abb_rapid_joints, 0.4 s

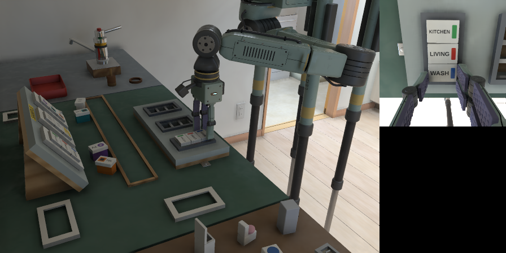R joints -99 89 80 133 -96 -98 146, 520 189 63, 0 0 -100, -1 -100 0, 43. Torso joints 615. Base. Camera 947 973 540, -38 -80 -47, -90 43 0
MoveAbsJ [-98.7,89.0,79.7,132.6,-96.2,-98.1,146.2], vmax, fine, tool0;
g_MoveTo 43.1;
Set_torso [614.7];
Set_base [0.0,0.0,0.0];

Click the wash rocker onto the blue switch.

MoveAbsJ [-98.5,89.0,79.5,132.2,-96.4,-98.2,146.3], vmax, fine, tool0;
g_MoveTo 31.3;
Set_base [0.1,0.0,0.0];
